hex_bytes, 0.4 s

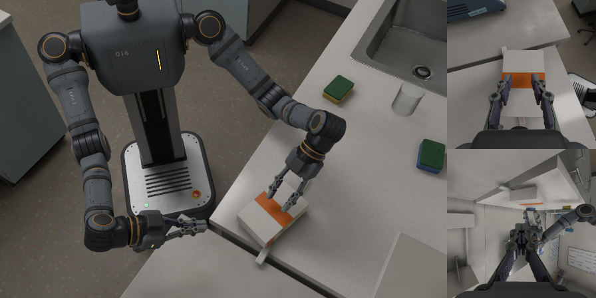R -62 940 399, 90 37 22, -23 0 97, 0. L 142 982 494, -45 78 -44, -69 0 72, 40. Camera 1079, 0 83 55, 100 0 0

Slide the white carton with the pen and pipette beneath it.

7FF8008047FF8007FFFF38147F780E8018007FF9F7
